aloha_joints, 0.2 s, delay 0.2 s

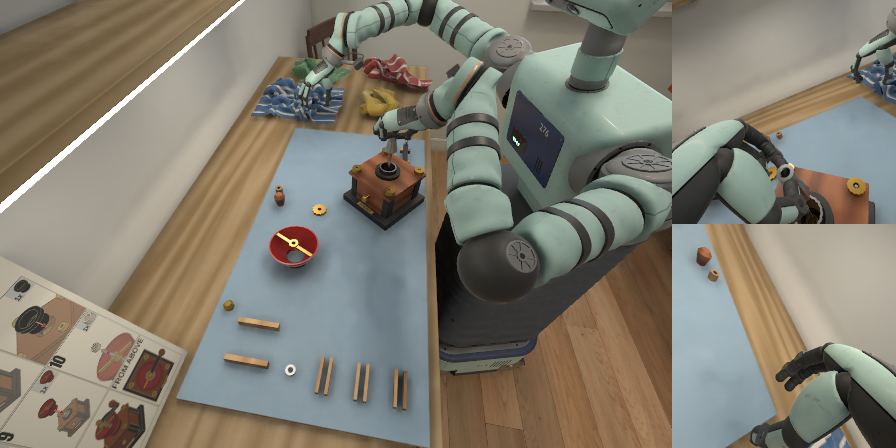R joints 83 89 -66 105 101 -63 44, 569 -321 112, 0 0 -100, 97 25 0, 48, tips 13 9 105, 20 70 106, 5 70 105. L joints 92 47 -48 129 98 -107 134, 425 -18 192, -4 -42 -91, -99 12 -1, 5, tips 15 -26 90, 15 -49 92, 5 -38 52. Torso joints 182. Camera 598 555 594, -6 -65 -76, -100 9 0
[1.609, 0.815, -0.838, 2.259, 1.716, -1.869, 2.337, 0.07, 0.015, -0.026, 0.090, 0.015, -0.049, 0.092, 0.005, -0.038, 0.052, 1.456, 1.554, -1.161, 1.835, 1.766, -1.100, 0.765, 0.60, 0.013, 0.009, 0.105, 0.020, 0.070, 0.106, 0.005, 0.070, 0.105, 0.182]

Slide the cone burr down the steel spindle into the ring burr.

[1.514, 0.797, -0.884, 2.298, 1.585, -1.840, 2.331, 0.00, 0.015, -0.031, 0.088, 0.016, -0.044, 0.089, 0.005, -0.038, 0.052, 1.456, 1.555, -1.161, 1.836, 1.767, -1.101, 0.765, 0.60, 0.013, 0.009, 0.105, 0.020, 0.070, 0.106, 0.005, 0.070, 0.105, 0.182]
